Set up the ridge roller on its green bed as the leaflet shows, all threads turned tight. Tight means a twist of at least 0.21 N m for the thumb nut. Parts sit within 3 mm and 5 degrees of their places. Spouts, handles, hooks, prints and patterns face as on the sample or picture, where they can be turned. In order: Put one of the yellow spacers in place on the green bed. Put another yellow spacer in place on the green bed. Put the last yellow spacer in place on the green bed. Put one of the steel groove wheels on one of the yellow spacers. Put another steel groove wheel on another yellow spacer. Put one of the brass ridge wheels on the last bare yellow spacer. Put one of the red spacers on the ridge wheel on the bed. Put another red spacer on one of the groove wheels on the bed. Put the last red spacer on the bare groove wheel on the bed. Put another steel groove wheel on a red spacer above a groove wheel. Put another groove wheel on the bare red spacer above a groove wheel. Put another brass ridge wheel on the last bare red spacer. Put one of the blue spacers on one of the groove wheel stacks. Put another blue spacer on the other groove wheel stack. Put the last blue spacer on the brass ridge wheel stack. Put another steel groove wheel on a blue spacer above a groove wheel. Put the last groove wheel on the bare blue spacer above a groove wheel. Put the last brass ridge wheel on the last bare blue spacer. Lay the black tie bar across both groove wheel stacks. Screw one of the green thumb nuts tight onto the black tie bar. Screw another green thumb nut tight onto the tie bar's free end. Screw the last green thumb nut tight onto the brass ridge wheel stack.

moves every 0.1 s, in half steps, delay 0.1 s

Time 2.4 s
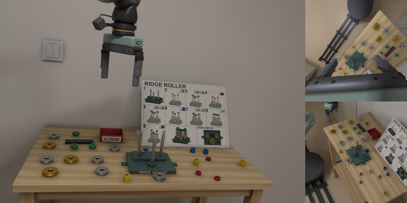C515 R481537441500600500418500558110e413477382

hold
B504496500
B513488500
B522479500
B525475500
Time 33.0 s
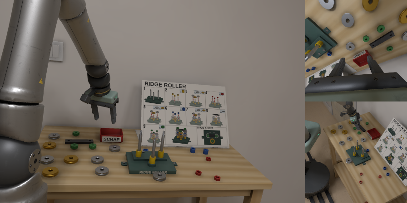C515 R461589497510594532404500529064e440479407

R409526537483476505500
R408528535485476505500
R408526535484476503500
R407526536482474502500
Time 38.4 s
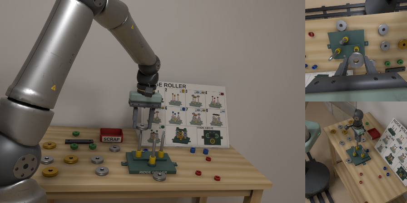C515 R502585480500600500402500481044e460484412

R498510501
R498522501
R500528500
R500532500
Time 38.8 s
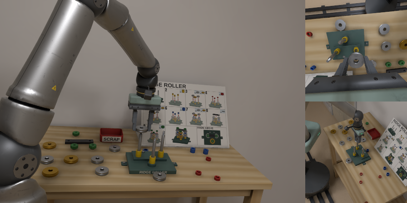C515 R501590480500600500402500481044e461485413

R500540500
R500548500
R500556500
R500560500
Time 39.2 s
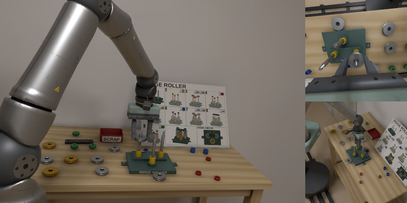C515 R501600480500600500402500481044e464488417

R500544500
R500526500
R500512500
R500506500500500500512
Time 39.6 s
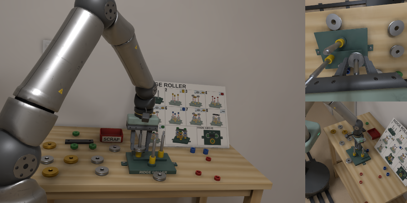C515 R501607480500600500402500481044e466491421

hold
hold
hold
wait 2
R500474500500500500508
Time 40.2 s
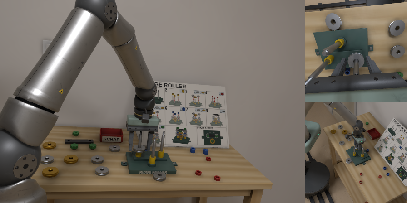C515 R501608480500600500402500481056e466491421

R493454504
R468468525
R443494552
R430512564
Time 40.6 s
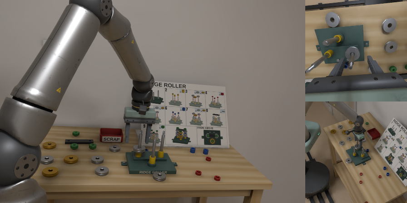C515 R493602488500600500402500481064e462489421

R428520563
R430526562
R436528556
R458528539
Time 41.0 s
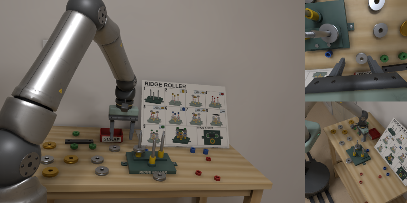C515 R479607500500600500402500481064e458494430

R481528519
R495518504
hold
R500500500
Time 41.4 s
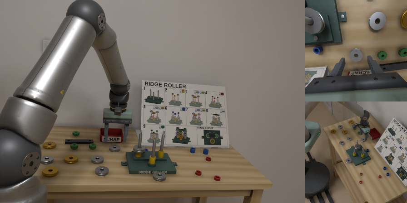C515 R476611502500600500402500481064e457496433

hold
R500502500
R499514498
R500528500
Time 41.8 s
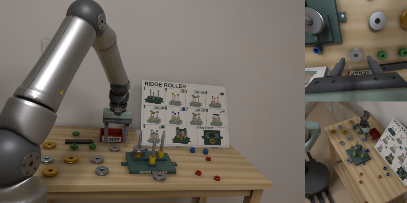C515 R476612502500600500402500481064e457497434

R501534502
R500532500
R500524500
R500516500
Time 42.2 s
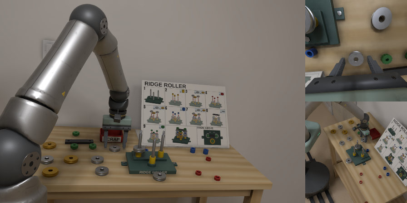C515 R476619502500600500402500481064e458500437

hold
R500502500
R500500500500500500470
hold
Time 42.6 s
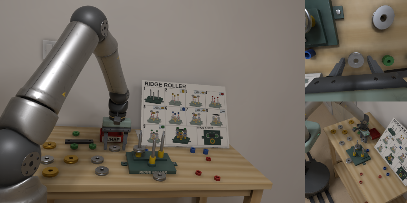C515 R476620502500600500402500481063e459500437

hold
hold
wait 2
R502476499
R508448498
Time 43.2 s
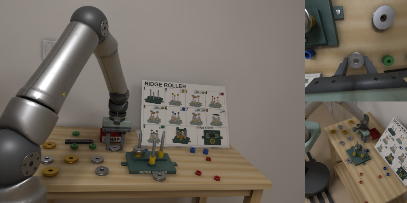C515 R476619502500600500402500481045e458499436

R520426491
R538418486
R556422478500500500500
R571434471e509478463
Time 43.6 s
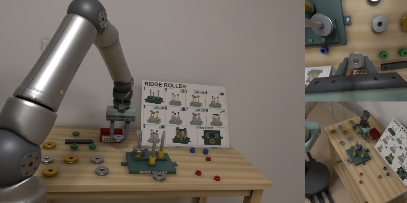C515 R483603500500600500402500481045e459493427

R578446469
R584454467
R588460466
R586462466
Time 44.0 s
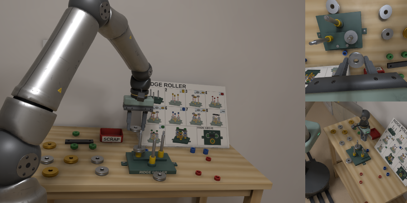C515 R503590492500600500402500481045e464490421

R586464466
R582470468
R561488474
R537502484
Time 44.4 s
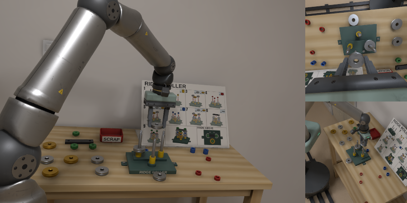C515 R520584485500600500402500481045e470491418

R517504495
hold
hold
hold
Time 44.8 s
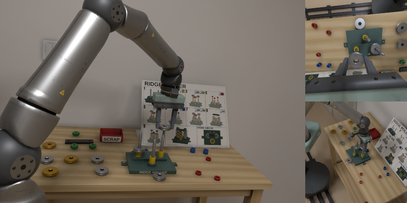C515 R523585484500600500402500481045e471491418

hold
R498512501
R498524501
R500528500
R500530500
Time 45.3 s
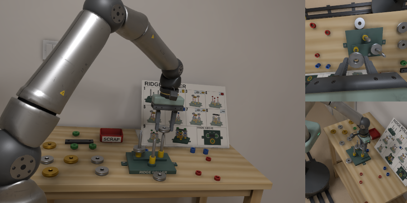C515 R522588484500600500402500481045e472492420

R500540500
R500550500
R500556500
R500558500
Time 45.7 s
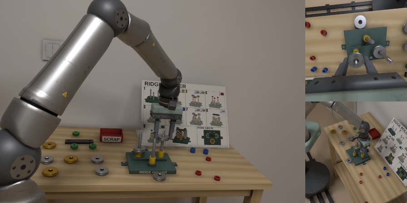C515 R522598484500600500402500481045e474496423

R500546500
R500526500
R500512500
R500506500500500500511
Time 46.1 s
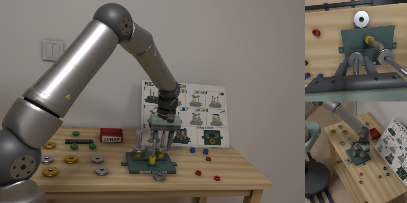C515 R522607484500600500402500481045e476498425

hold
hold
hold
R500474500500500500513
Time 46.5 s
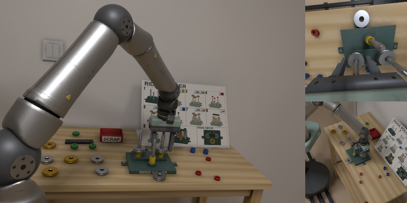C515 R522607484500600500402500481056e476498425

R500446500
R496422499
R489410499
R471408495
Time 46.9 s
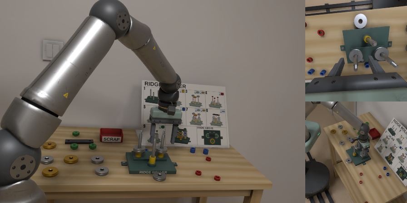C515 R522594484500600500402500481069e472493420

R451420490
R427454488
R409488485
R405514484
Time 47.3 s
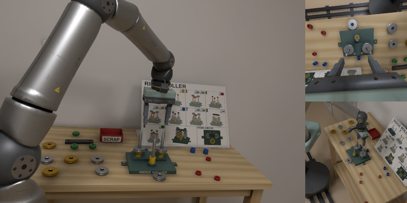C515 R509580482500600500402500481069e461485412

R405528484
R405534486
R405534484
R407534484
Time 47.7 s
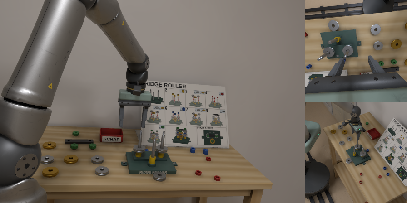C515 R487587478500600500402500481069e453481407

R407534484
R405534484
R405534484
R407536485
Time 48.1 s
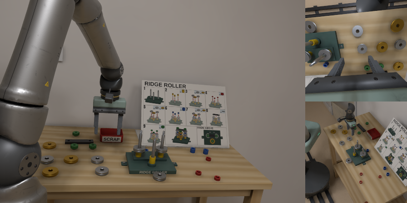C515 R466594474500600500402500481069e447479405

R409538485
R414546486
R424552486
R449548493
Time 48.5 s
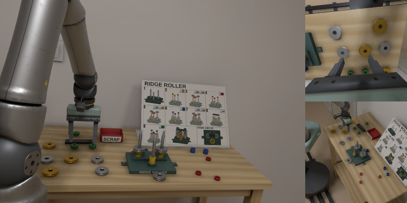C515 R446604471500600500402500481069e443480409

R476538497
R493520498
R499506498
hold
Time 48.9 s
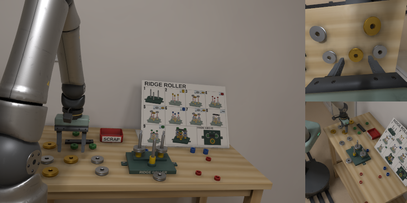C515 R441611470500600500402500481069e442482413

hold
R501514502
R501528502
R500534500
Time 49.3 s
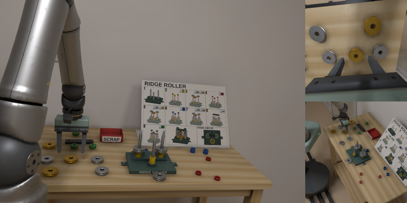C515 R441613470500600500402500481069e443483415

R500532500
R500526500
R500516500
hold
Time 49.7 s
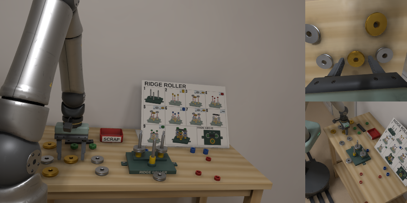C515 R441619470500600500402500481069e443485420

R500502500
R500500500500500500469
hold
hold
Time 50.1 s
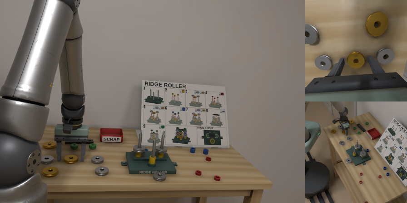C515 R441620470500600500402500481049e443485420

hold
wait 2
R513480500
R532458500
R560450498
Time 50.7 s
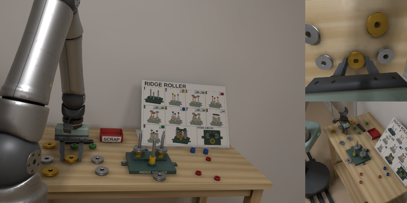C515 R443617470500600500402500481049e444483416

R584450499
R595452501
R596456499
R598458498
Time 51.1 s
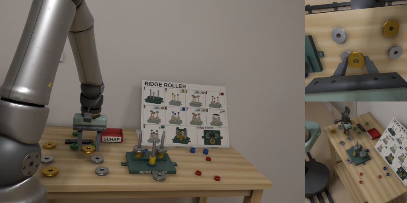C515 R462606470500600500402500481049e450481409

R598458498
R599458500
R599458500
R598458498
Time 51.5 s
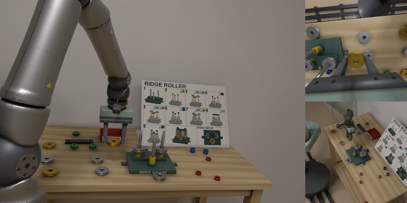C515 R484596470500600500402500481049e455481406

R598458498
R599462500
R592470500
R569486499
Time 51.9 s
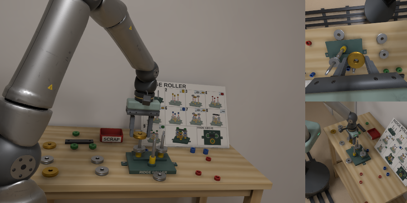C515 R506588470500600500402500481049e462483407

R544500499
R521504500
hold
hold
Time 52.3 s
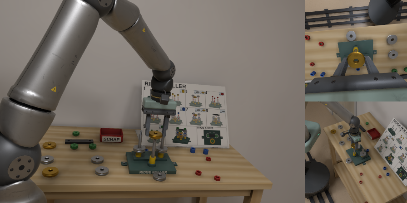C515 R514587470500600500402500481049e465484408

hold
R498508501
R498518501
R500524500
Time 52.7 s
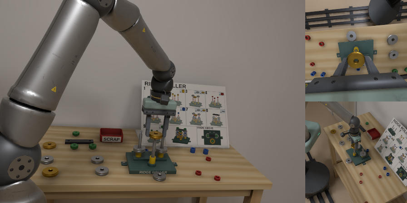C515 R514589470500600500402500481049e466485409

R500530500
R500542500
R500550500e510514524
R500552500
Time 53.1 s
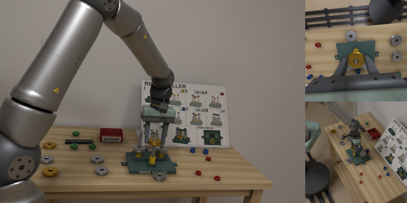C515 R514597470500600500402500481049e468487412

R498546501
R500534500
R500520500
R500510500
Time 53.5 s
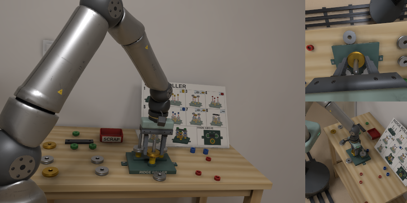C515 R514606470500600500402500481049e471490416

R500504500500500500511
hold
hold
hold
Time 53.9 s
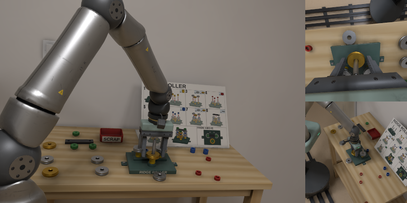C515 R514607470500600500402500481060e471490416

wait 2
R500476500
R500448500
R500424500
R506412500500500500480
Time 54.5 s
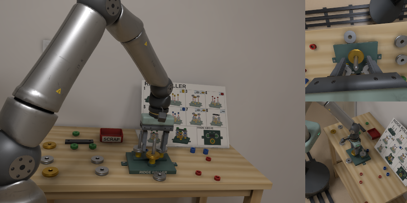C515 R514597470500600500402500481060e467487412

R528420495
R554442491
R577486490
R587524491
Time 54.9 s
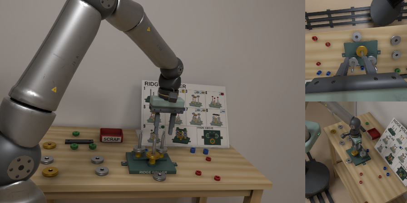C515 R525585469500600500402500481040e469486409

R593542489
R593544487
R591542488
R591542490
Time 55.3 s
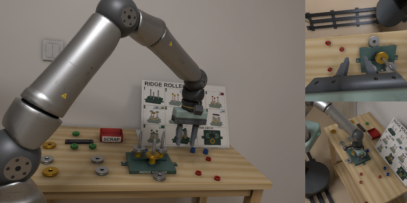C515 R548595466500600500402500481040e483496414

R591542490
R591542488
R587542489
R581542491
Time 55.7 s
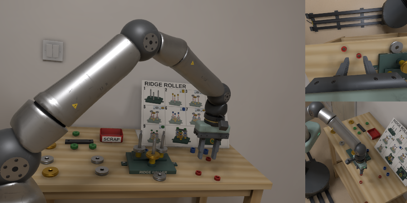C515 R566604464500600500402500481040e498509417

R553540494
R524534497
R506518500
hold
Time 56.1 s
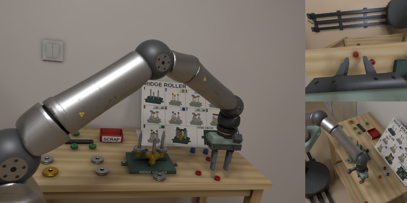C515 R574611463500600500402500481040e503517418

hold
hold
hold
R500514500
R500530500
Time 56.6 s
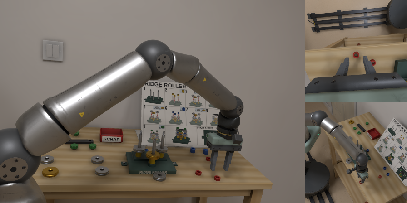C515 R574612463500600500402500481040e504517418

R500536500
R500532500
R499524498
R499516498
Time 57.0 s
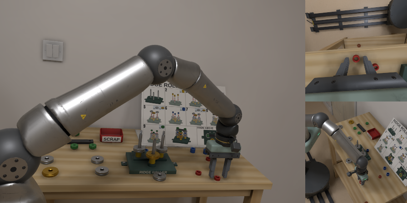C515 R574619463500600500402500481040e505520419

R500508500
hold
hold
R500498500500500500470
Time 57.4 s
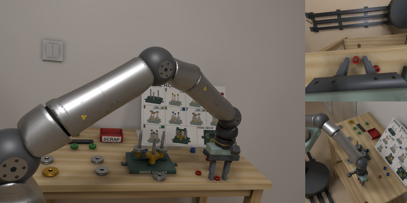C515 R574620463500600500402500481040e505521419

hold
hold
hold
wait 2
R488480502
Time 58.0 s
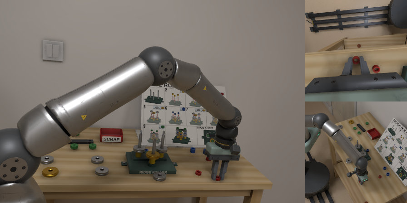C515 R574620463500600500402500481020e505520419

R470458503
R444444507
R421444510
R409446512
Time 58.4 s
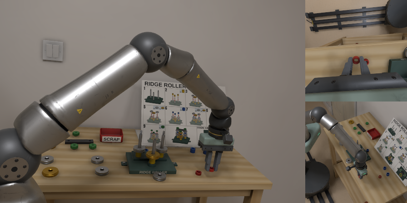C515 R559607465500600500402501481020e496508418

R405450511
R405452511
R407450511
R407450513
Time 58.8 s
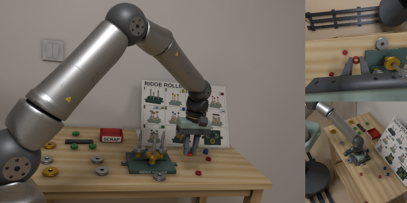C515 R541597467500600500402501481020e481495414

R406452513
R405456511
R411460511
R433478509
